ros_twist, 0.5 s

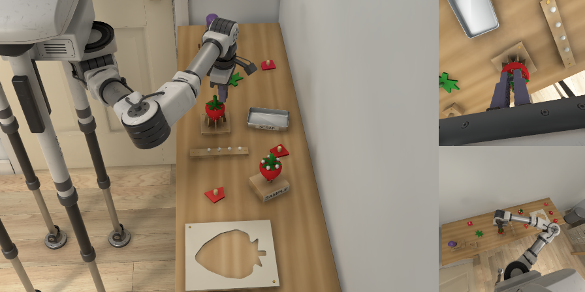R 589 16 121, -1 1 -100, -25 -97 -1, 8. Base. Camera 603 -1155 1133, -2 69 -72, 100 2 -1

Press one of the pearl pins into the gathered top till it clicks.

twist: {linear: {x: 0.000, y: -0.001, z: -0.036}, angular: {x: 0.00, y: 0.00, z: 0.00}}
gripper: {position: 0.000}
cmd_vel: {linear: {x: 0.000, y: 0.000}, angular: {z: 0.000}}
